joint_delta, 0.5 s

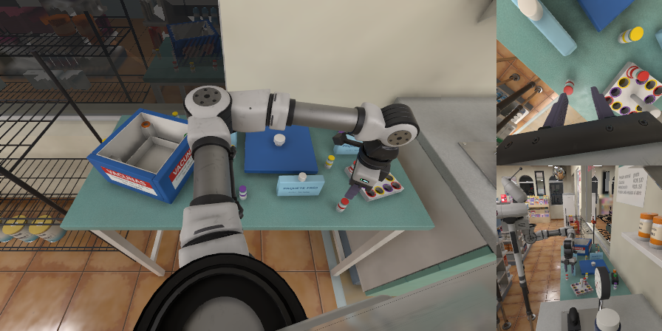R joints 1 94 89 115 86 89 18, 475 -382 90, 0 0 -100, 72 -69 0, 44. Torso joints 612. Base. Head -16 52. Camera 243 -20 596, 59 -17 -79, -27 -96 0

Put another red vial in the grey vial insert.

R486494507543506494471500 T501
